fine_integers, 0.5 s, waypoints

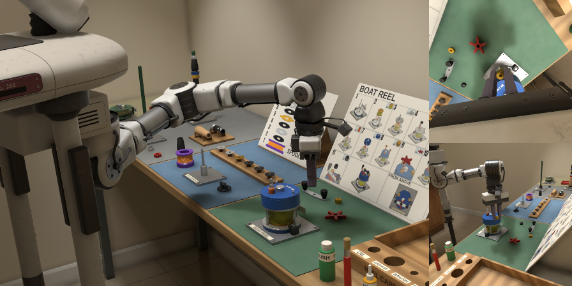R 690 -235 130, 1 0 -100, -77 -64 -1, 16. Camera -443 -1269 744, 60 74 -31, 76 -65 -8
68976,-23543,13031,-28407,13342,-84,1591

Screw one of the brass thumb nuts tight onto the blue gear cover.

64508,-21621,13255,-27881,14404,20,49
